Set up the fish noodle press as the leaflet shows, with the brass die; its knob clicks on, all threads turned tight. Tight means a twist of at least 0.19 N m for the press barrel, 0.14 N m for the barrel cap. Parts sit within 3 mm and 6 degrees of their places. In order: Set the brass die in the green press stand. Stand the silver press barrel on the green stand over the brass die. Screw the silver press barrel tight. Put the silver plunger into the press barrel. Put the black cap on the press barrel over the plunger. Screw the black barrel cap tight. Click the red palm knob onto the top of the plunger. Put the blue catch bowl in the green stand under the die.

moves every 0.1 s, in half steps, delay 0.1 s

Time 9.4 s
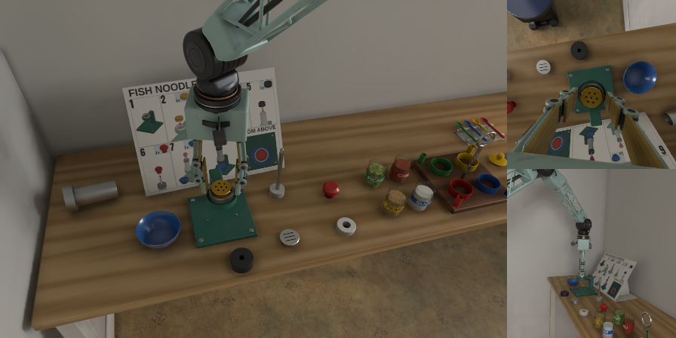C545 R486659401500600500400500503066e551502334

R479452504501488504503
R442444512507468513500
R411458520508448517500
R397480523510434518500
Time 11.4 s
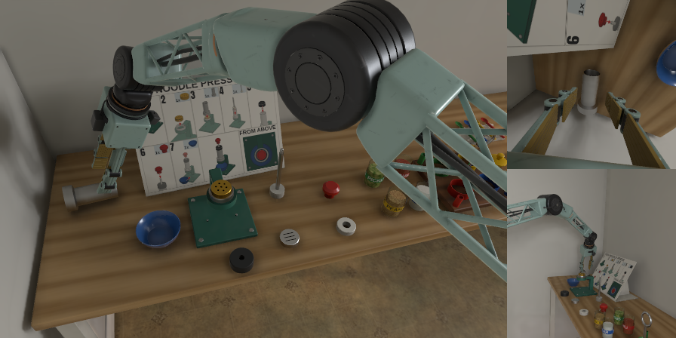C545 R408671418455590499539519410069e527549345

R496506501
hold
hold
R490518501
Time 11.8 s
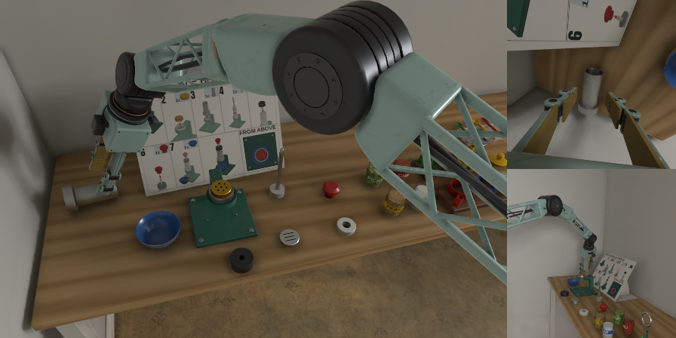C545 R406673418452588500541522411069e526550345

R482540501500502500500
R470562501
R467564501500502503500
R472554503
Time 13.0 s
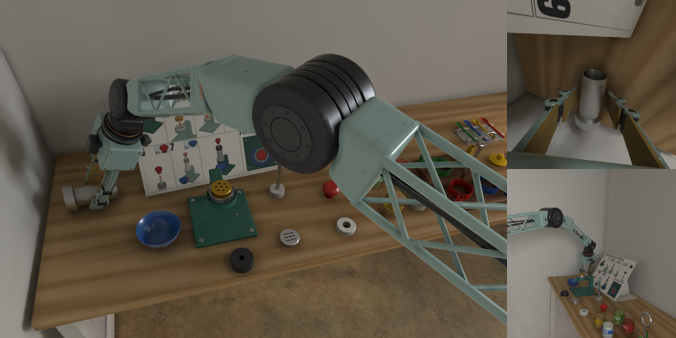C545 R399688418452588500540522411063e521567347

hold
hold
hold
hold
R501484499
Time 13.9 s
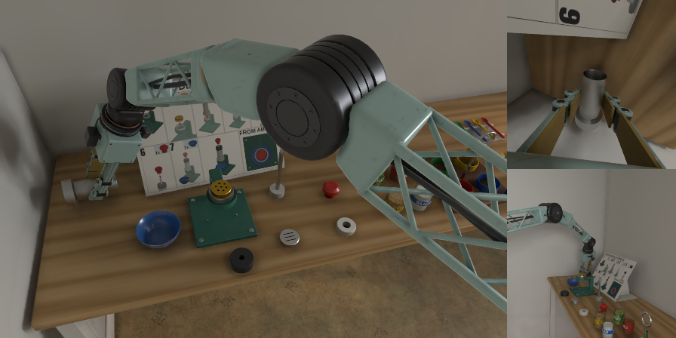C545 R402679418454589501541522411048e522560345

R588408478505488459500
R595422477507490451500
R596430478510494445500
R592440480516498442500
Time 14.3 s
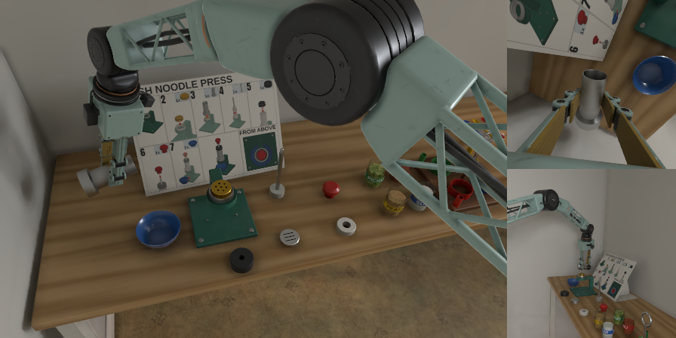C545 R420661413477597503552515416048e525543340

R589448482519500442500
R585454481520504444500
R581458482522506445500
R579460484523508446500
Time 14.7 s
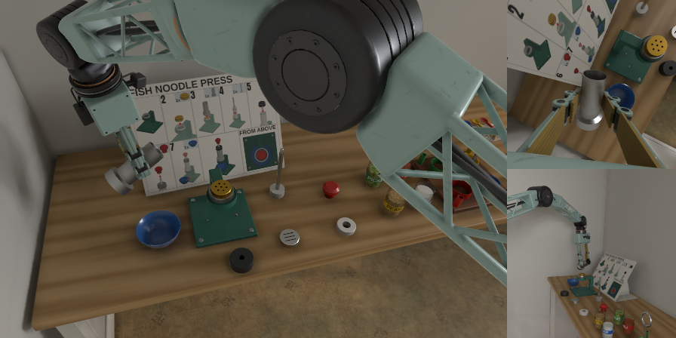C545 R437651410512598516555507417048e520538331

R579464484526508446500
R579466484526508446500
R578468482527510448500
R579470481527510448500
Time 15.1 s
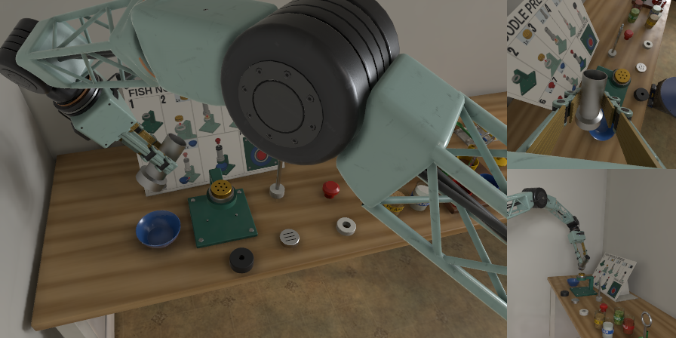C545 R453644407544585530553503415048e514539322

R581472479529510449500
R584476480527508448500
R584480480526508449500
R579488481522508454500
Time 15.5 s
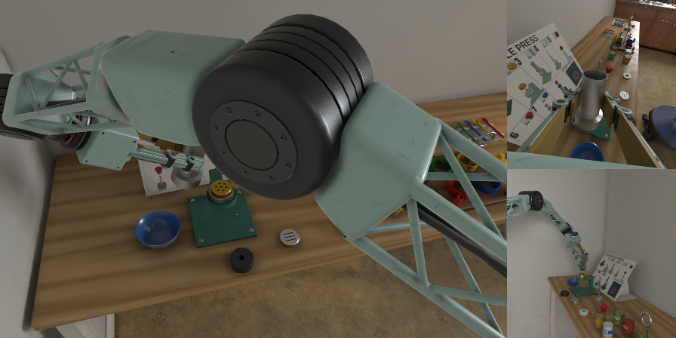C545 R470638403569559541549503413048e508543316

R569498482519506459500
R548512489510504470500
R527518493504504482500
R511512497
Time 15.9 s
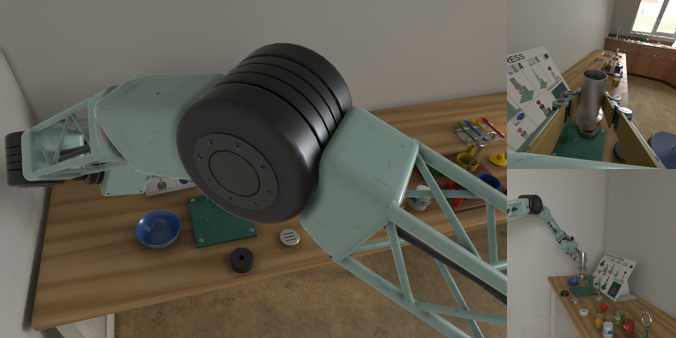C545 R482638400581538545548502413048e505549314

R504506499500502497500
hold
hold
R499512499
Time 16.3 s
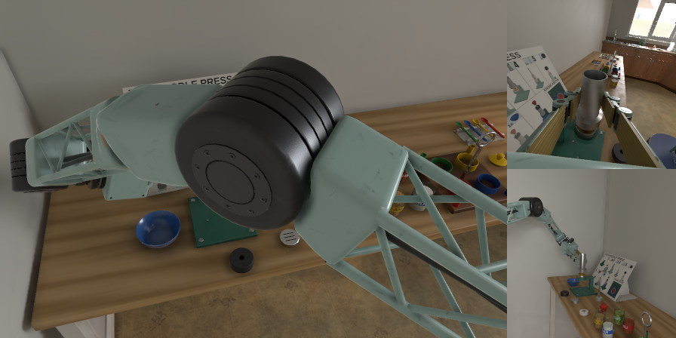C545 R483640400583535544547500412048e504552315

R499524499
R499530499501500499500
R501526499
R501520499
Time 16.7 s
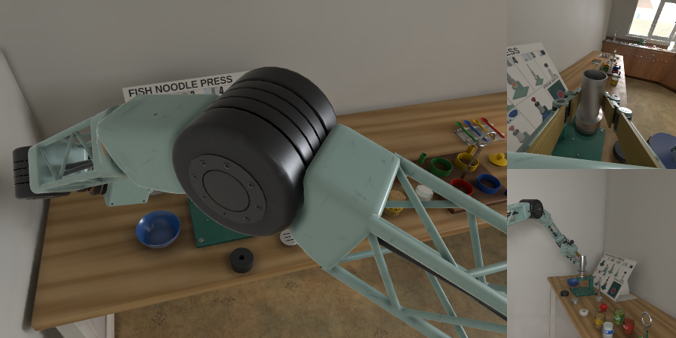C545 R483645400583535544547500412048e503555315

R500516500
hold
hold
R500500500
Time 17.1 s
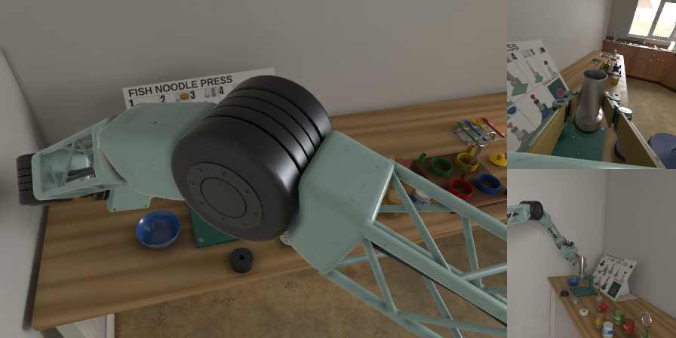C545 R483647400583534544547500412048e502557315

hold
R500500500499500501539
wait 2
R500500500500500500500
hold
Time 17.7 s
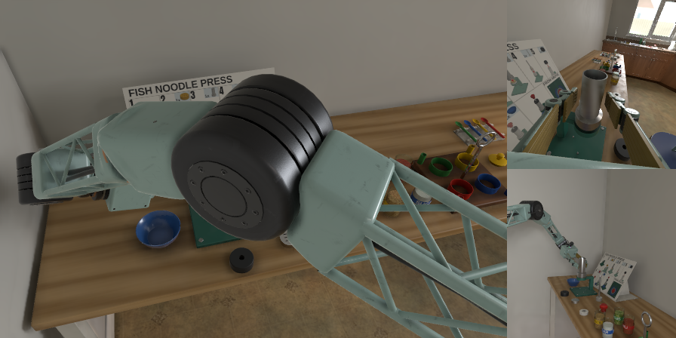C545 R483647400583535544547500412074e502557315

hold
R500496500
R500480500
R500462500497498500500
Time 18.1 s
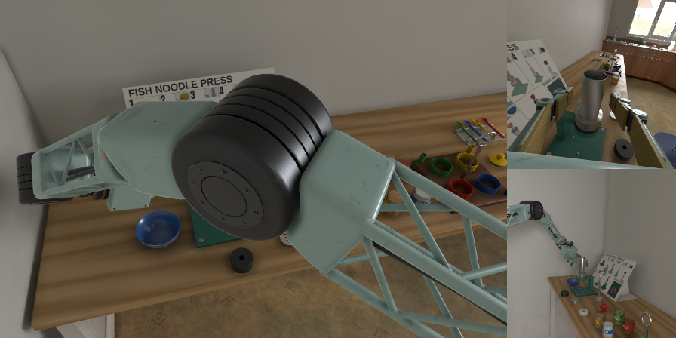C545 R483647400583535544547500412088e502557315

R500450500483494506500
R500452500467490510500
R503466500449482514500
R501484501433476515500
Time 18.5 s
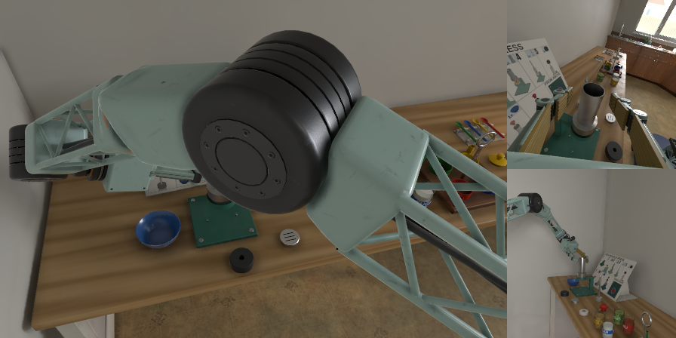C545 R483638400579544543552489415088e506546314

R501492501426468516500
R503494503425464521500
R503496500429458525500
R503496503435456528500
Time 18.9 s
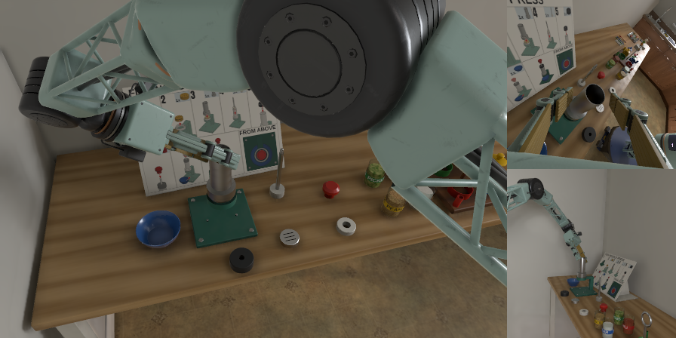C545 R483636400565570531572458444088e517527317

R503498503439452529500
R504500504445450532500
R506502503450450535500
R506502503457450536500
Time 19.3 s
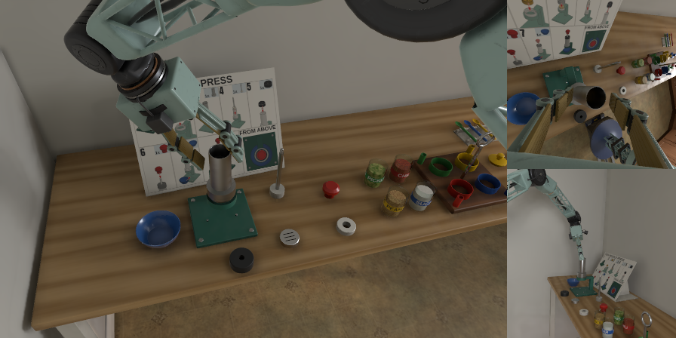C545 R484636400542589517591459491088e532511322

R504502504463448536500
R504502504470448538500
R506504506478452535500
R507504504484460532500
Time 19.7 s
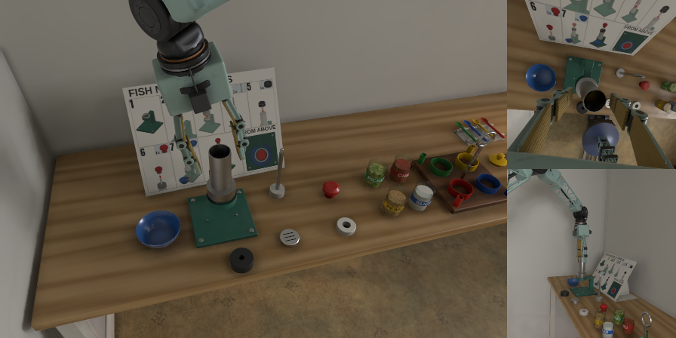C545 R485637401516599505593484533088e547499326

R504504501490470524500
R503502503494480517500
R501502501497490508500
hold
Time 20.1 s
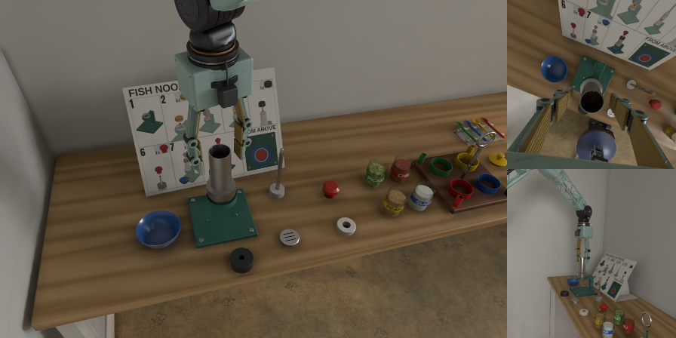C545 R485637401500600501585499552088e556493328

hold
hold
R499502499500500500460
R497502497500506500460
R499502499500536500460
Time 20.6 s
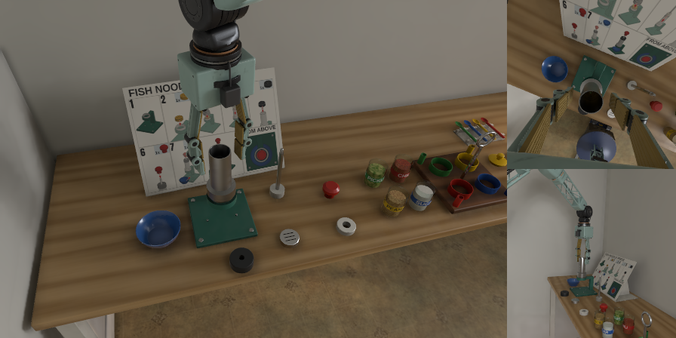C545 R486638402500600500585500552088e557493328

R500500500500566500460
R500500500500584500464
R500500500500588500500
R499500499500588500500
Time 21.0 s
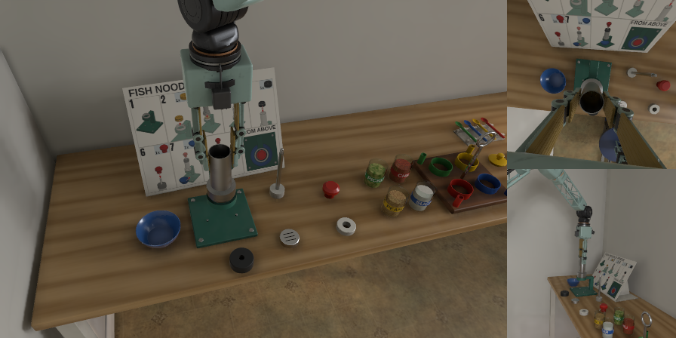C545 R486638401500600500599500516050e556493328

R499500499500588500500
R499500499500588500500
R499500499499586501500
R499500499499586501500
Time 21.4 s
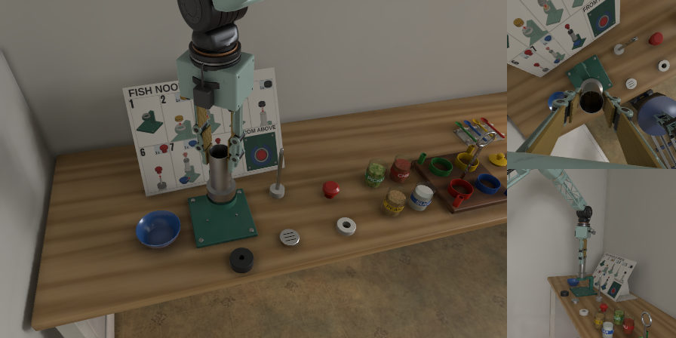C545 R486638401500600500589500454049e556493328

R499500499500588500500
R499500499500588500500
R499500499500586500500
R499500499499586501500
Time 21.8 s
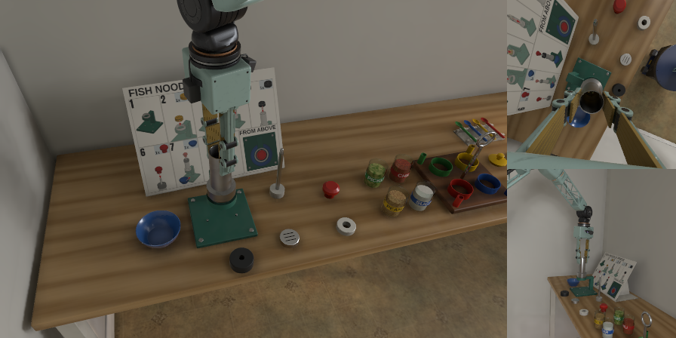C545 R486638401501600500545500411049e556493328

R499500499499588501500
R497500500500588500500
R497500500500588500500
R497500500500586500500
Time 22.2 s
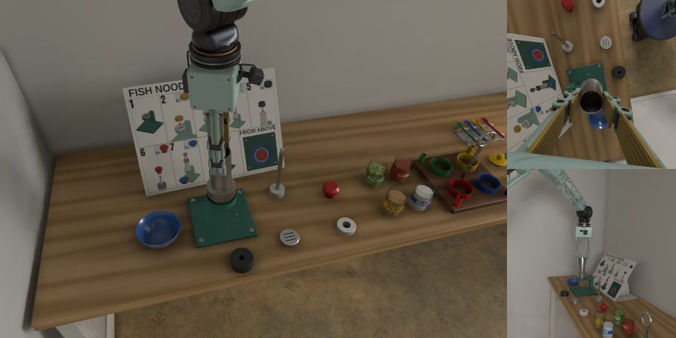C545 R486638401501600500484500401049e556493329

R497500500501586501500
R497500500501588501500
R497500500501588501500
R497500500500588500500
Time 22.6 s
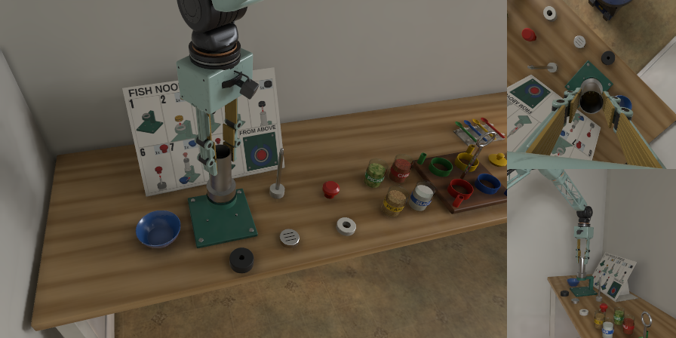C545 R486638401500600500430500429049e556493329

R497500500500586500500
R497500500500586500500
R497500500500588500500
R497500500500588500500
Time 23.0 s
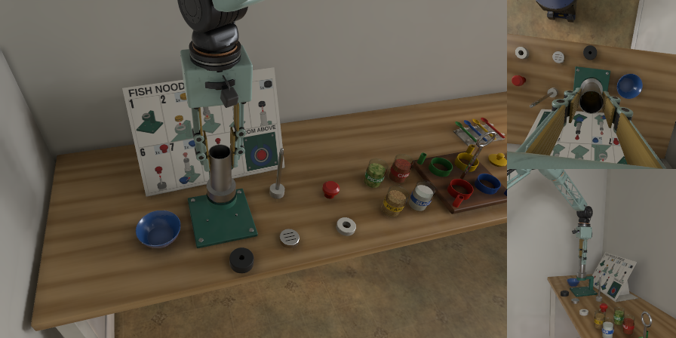C545 R486638401500600499401500484049e556493329

R497500500500586500500
R500500500500586500500
R500500500500588500500
R500500500500588500500
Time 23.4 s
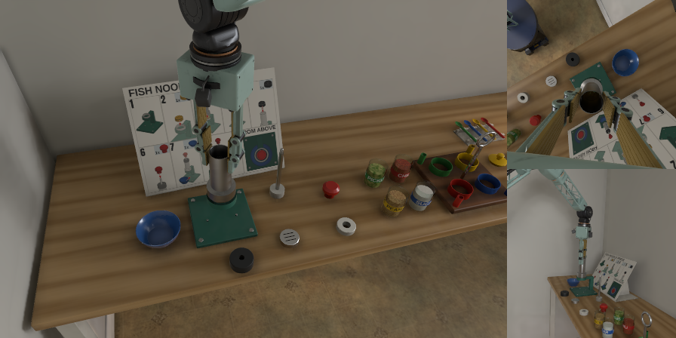C545 R486638401500600499410500545049e556493329

R499500499500588500500
R499500499500586500500
R499500499500586500500
R500500500500588500500
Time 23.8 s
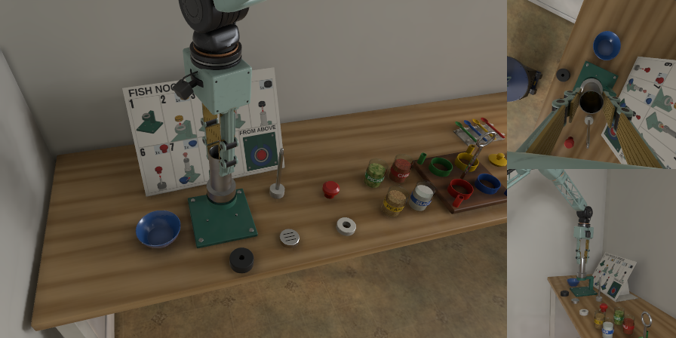C545 R486638401500600500454500589049e556493329

R500500500500588500500
R500500500500588500500
R499500499500586500500
R499500499500586500500
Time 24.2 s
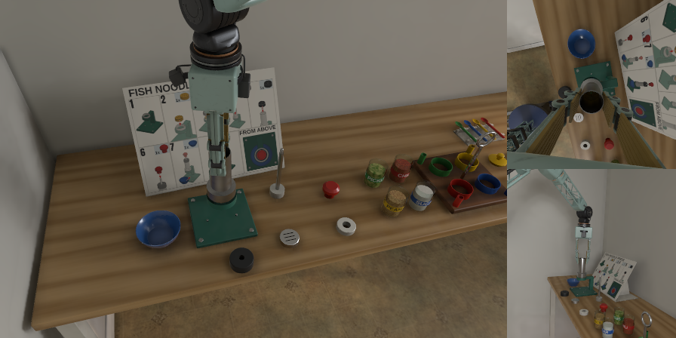C545 R486638401500600500515500599049e557493329

R499500499500566500500
R499500499499532499500
hold
R499500499500500500500
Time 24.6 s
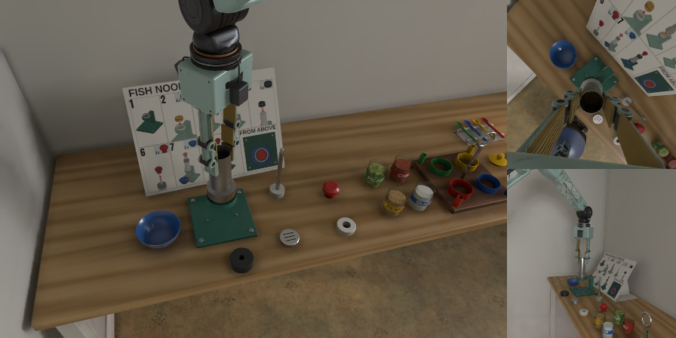C545 R486638401500600500556500583049e556493329

hold
hold
R499500499500498500513
hold
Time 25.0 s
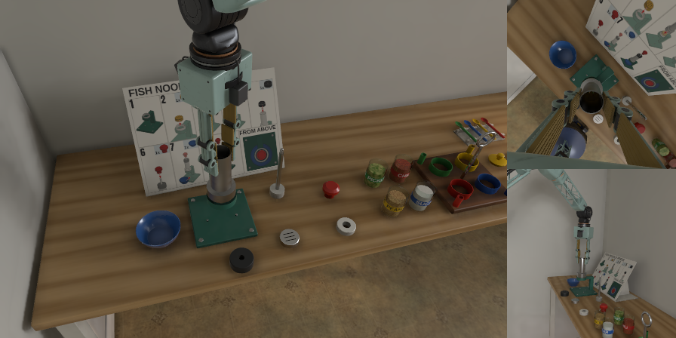C545 R486638401500600500557500582049e556493329

hold
R499500499500500500500
hold
R501500501500478500500
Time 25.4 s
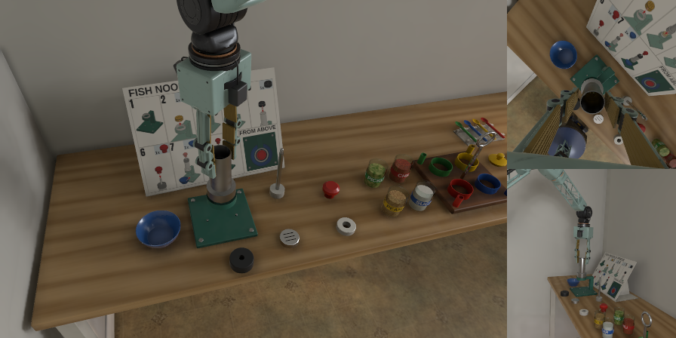C545 R485638401500600500556500583062e556493328

R501500501500444500500
R500500500500422500500
R500500500500416500500
R500500500500414500500
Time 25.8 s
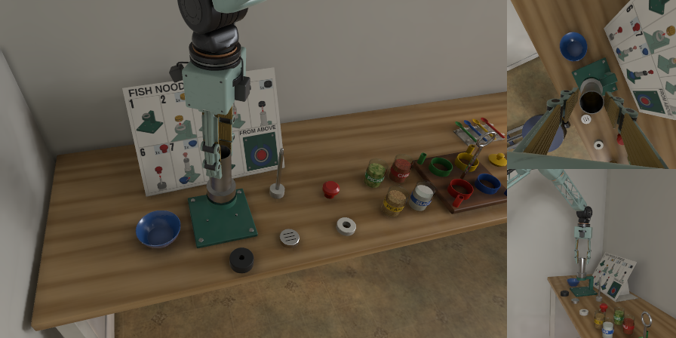C545 R486638401500600500527500596062e556493329

R500500500500414500500
R500500500500414500500
R500500500500414500500
R500500500500414500500
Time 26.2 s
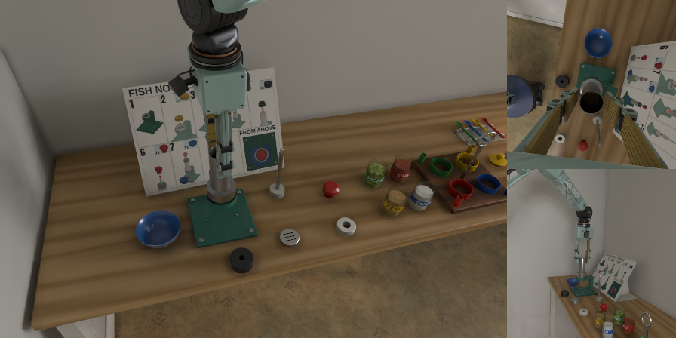C545 R486638401500600500459500591062e556493329

R500500500500416500500
R500500500500414500500
R500500500500414500500
R500500500500414500500
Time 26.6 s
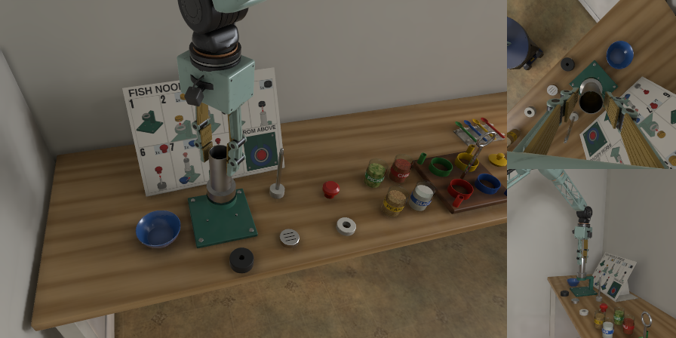C545 R486638401500600500414500551062e556493329

R500500500500416500500
R500500500500416500500
R500500500500414500500
R500500500500414500500
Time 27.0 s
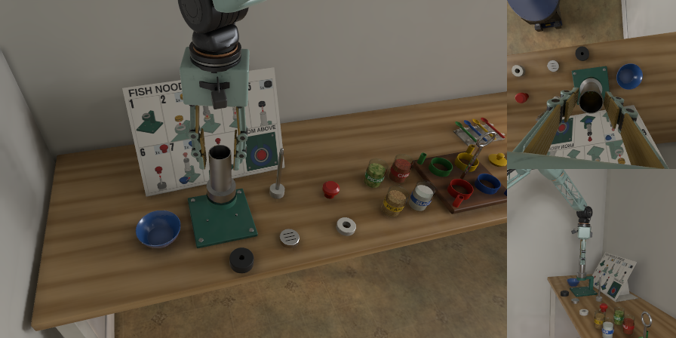C545 R486638401500600500400500493062e556493329

R500500500500414500500
R500500500500416500500
R500500500500416500500
R500500500500414500500
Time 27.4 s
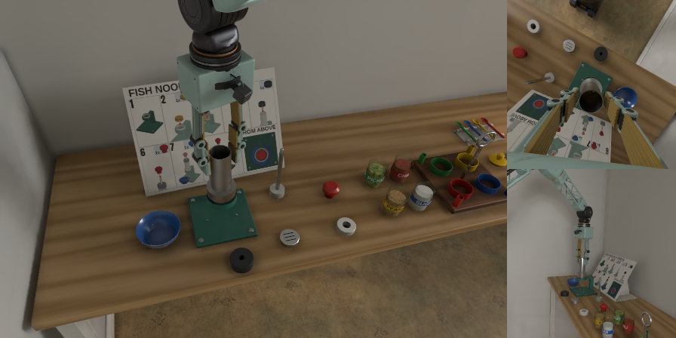C545 R486638401500600500423500437062e556493329

R500500500500414500500
R500500500500416500474
R500500500500436500500
R500500500500468500500
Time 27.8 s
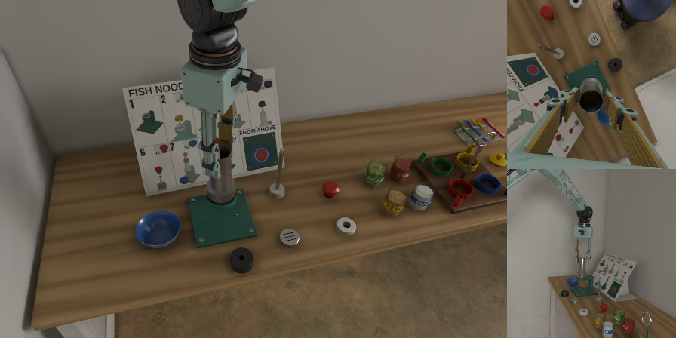C545 R486638401500600499466499406062e556493329

hold
hold
hold
hold
R500500500500522500500
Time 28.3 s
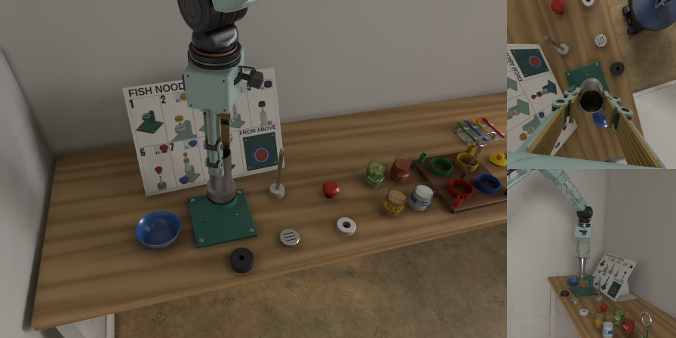C545 R486638401500600500480500402049e556493329

R500500500500554500500
R500500500500578500500
R500500497500586500500
R500500497500586500500
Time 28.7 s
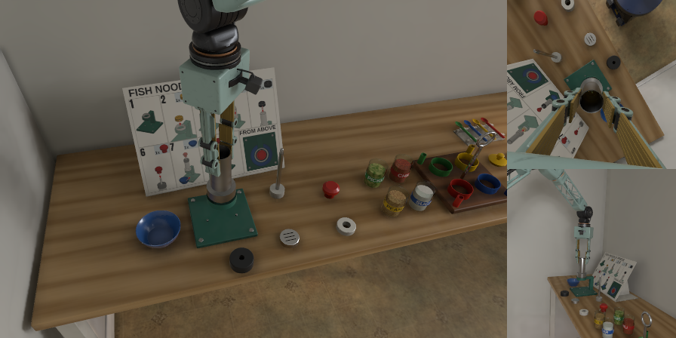C545 R486638401500600500450500414049e556493329

R500500497500586500500
R499500499500586500500
R499500499500584500500
R499500499500584500500
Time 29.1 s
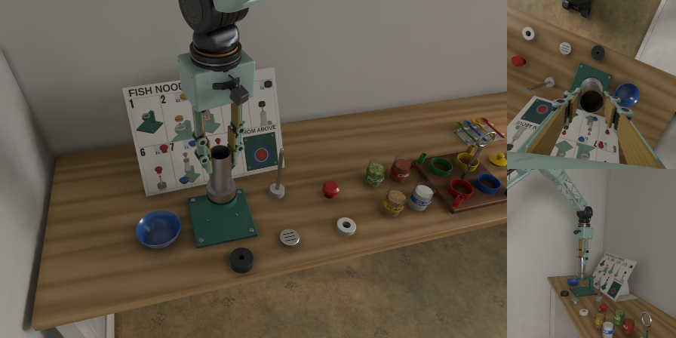C545 R486639401500600500412500452049e556493329

R499500499500586500500
R499500499500586500500
R499500499500586500500
R499500499500584500500
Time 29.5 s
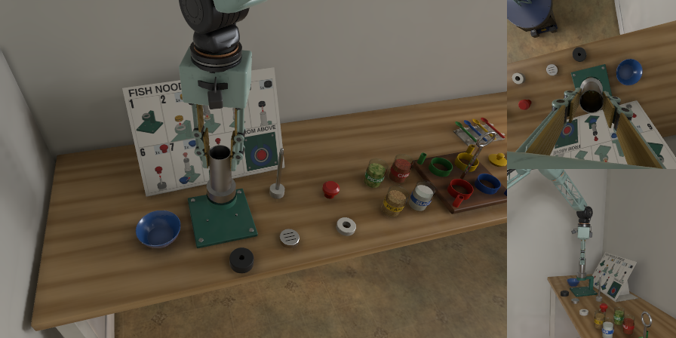C545 R486639402500600500402500519049e556493329

R497500497499586499500
R497500497499586499500
R497500497500586500500
R499500499500584500500
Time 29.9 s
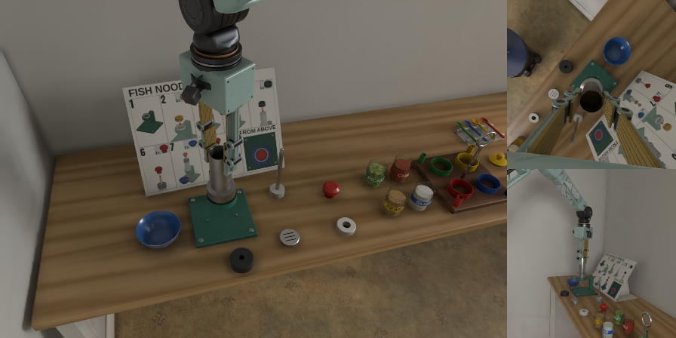C545 R486639401500600500425500566049e556493329

R497500500499584501500
R497500500499586501500
R497500500499586501500
R496500499499586501500
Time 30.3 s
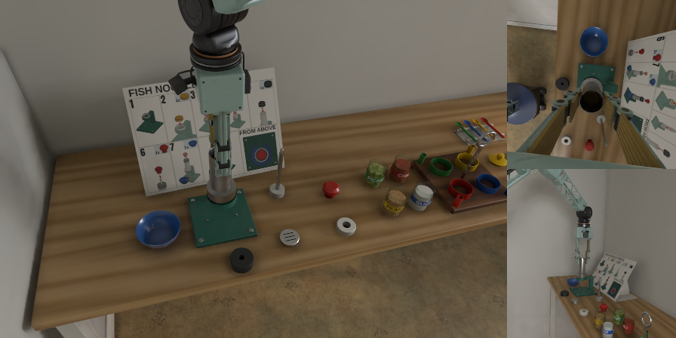C545 R486639401500600500484500599049e556493328

R497500500499584501500
R497500500499584501500
R497500500499564501500
R497500500499532501500
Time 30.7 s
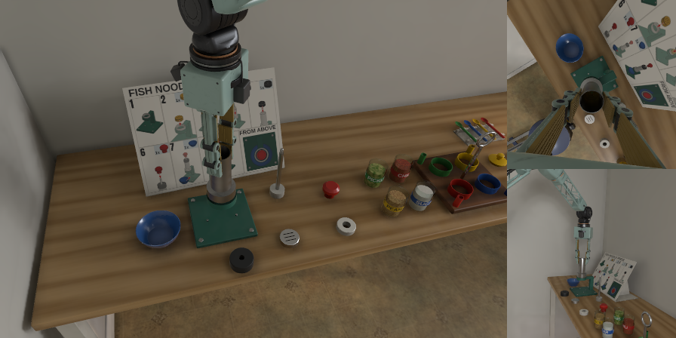C545 R486639401500600500544500590049e556493329

hold
hold
R497500500499500501513
hold
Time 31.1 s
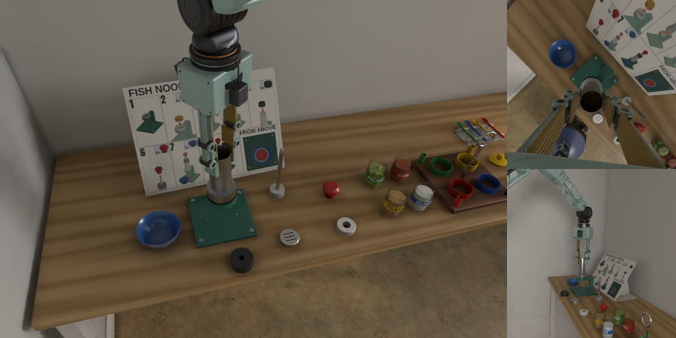C545 R486639401500600500556500583049e556493329

hold
hold
R501500501500490500500
R500500500500460500500
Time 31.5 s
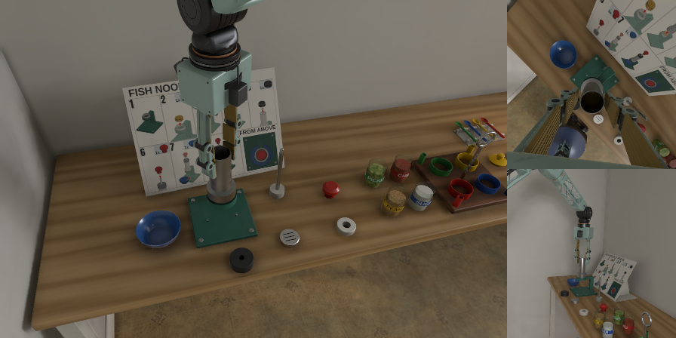C545 R486639401500600500556500583062e556493329

R500500500500430500500
R500500500500416500500
R500500500500414500500
R500500500500414500500
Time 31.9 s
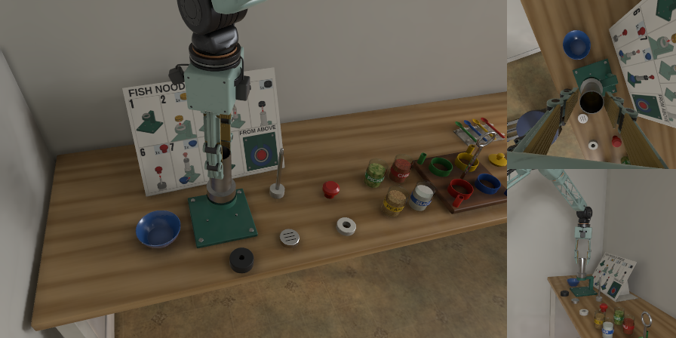C545 R486639401500600500511500599062e556493329

R500500500500414500500
R500500500500414500500
R500500500500412500500
R500500500500412500500
